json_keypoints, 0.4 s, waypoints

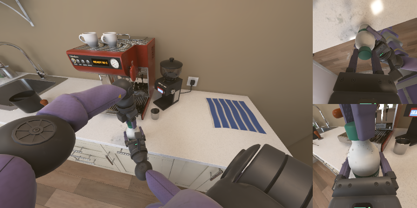R 395 -116 106, 98 -21 -4, -21 -98 0, 63. L 387 -114 180, 0 0 -100, -95 -31 0, 31. Camera 94 -49 543, 62 -42 -67, -56 -83 0
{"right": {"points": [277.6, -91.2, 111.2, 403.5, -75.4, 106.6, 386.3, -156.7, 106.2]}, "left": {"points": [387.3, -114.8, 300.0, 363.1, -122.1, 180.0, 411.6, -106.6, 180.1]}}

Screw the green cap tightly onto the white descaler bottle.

{"right": {"points": [277.1, -89.8, 112.7, 402.5, -77.6, 106.2, 385.9, -153.3, 106.3]}, "left": {"points": [386.4, -113.8, 295.6, 377.2, -117.1, 175.6, 396.2, -111.0, 175.6]}}
